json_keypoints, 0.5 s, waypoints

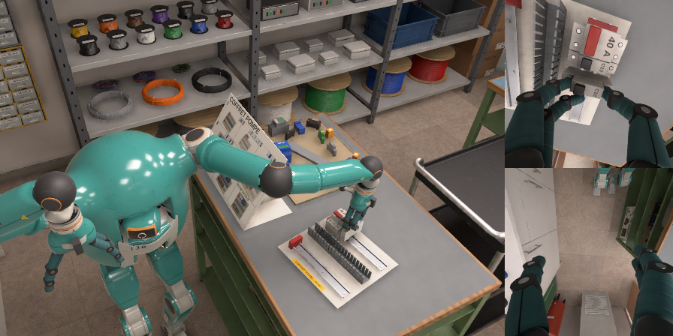R 377 -225 385, 0 0 -100, 0 100 0, 126, tips 0 -75 146, 12 74 147, -12 74 147. L 440 576 93, 0 -1 -100, -26 97 -1, 30, tips 0 25 145, 12 -30 147, -12 -13 143. Base. Camera 1054 -276 1215, -60 43 -67, 56 83 2
{"right": {"points": [377.2, -225.2, 505.3, 377.3, -298.1, 385.2, 377.4, -152.0, 385.4], "thumb": [0.0, -74.9, 145.6], "index": [11.5, 73.6, 146.7], "middle": [-11.5, 73.6, 146.7]}, "left": {"points": [440.1, 577.6, 212.6, 433.4, 600.5, 92.4, 446.3, 552.4, 92.8], "thumb": [0.0, 25.0, 145.0], "index": [11.5, -30.3, 146.9], "middle": [-11.5, -13.3, 143.3]}, "base": [0.0, 0.0, 0.000]}

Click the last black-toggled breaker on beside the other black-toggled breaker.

{"left": {"points": [428.2, 579.3, 200.1, 422.5, 592.9, 79.7, 431.5, 559.4, 80.5], "thumb": [0.0, 12.0, 140.9], "index": [11.5, -10.5, 141.1], "middle": [-11.5, -13.1, 143.4]}, "base": [-0.2, -0.2, 0.000]}
